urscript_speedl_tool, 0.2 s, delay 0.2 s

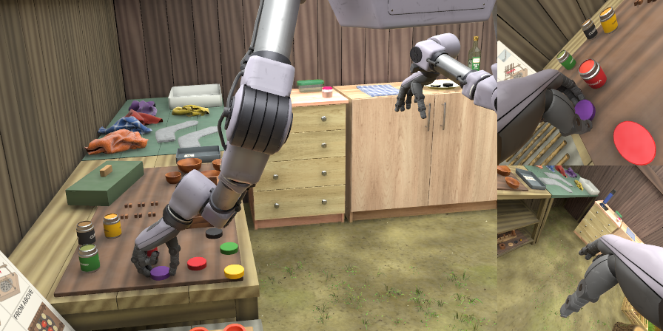R 479 356 1541, 0 100 0, -32 0 95, 96, tips 15 -12 123, 26 105 124, 5 106 125, -16 106 122, -40 102 103. L -230 572 1026, 0 100 0, 99 0 -17, 40, tips 15 -18 125, 23 -73 126, 5 -72 126, -11 -40 66, -27 -37 59. Base. Camera 600, -2 31 95, 100 5 0

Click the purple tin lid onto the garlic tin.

speedl(in_tool([0.000, 0.000, 0.000, 0.00, 0.00, 0.00]), a=5) # right
rq_move(0) # right
set_thumb([0.000, 0.000, 0.000]) # right
set_index([0.000, 0.000, 0.000]) # right
set_middle([0.000, 0.000, 0.000]) # right
set_ring([0.000, 0.000, 0.000]) # right
set_little([0.000, 0.000, 0.000]) # right
speedl(in_tool([0.000, 0.000, -0.040, 0.00, 0.00, 0.00]), a=5) # left
rq_move(200) # left
set_thumb([0.011, -0.102, -0.056]) # left
set_index([-0.005, 0.053, -0.020]) # left
set_middle([0.000, 0.054, -0.027]) # left
set_ring([0.000, 0.000, -0.005]) # left
set_little([0.000, 0.005, -0.005]) # left
set_base([0.000, 0.000, 0.00])
